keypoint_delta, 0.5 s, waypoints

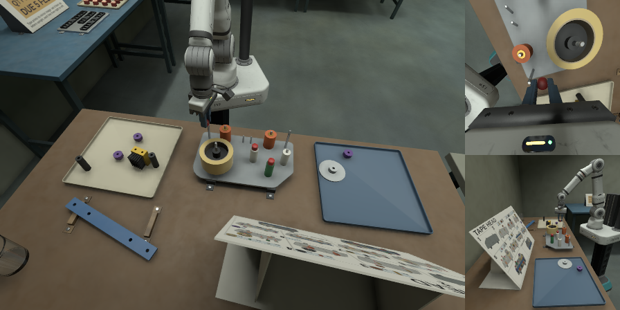R -83 564 576, -1 100 1, -35 0 -94, 20. Base. Camera 721, 1 79 61, 100 -2 0

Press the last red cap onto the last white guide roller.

R689493445498500479504499519 B500500500
